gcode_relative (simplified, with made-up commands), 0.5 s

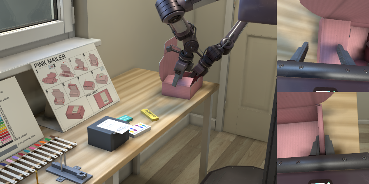R 428 -112 26, 63 7 -78, 11 -99 0, 9. L 393 97 91, 33 -11 -94, 11 -98 15, 72. Base. Camera -362 1713 713, 48 -80 -36, -86 -52 1

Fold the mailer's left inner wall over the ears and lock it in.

T1 G91 G1 X0.0 Y-0.4 Z-0.1 A0.0 B0.0 C0.0 S0.0
T2 G91 G1 X2.3 Y-2.8 Z-32.6 A8.8 B-11.7 C0.0 S66.9
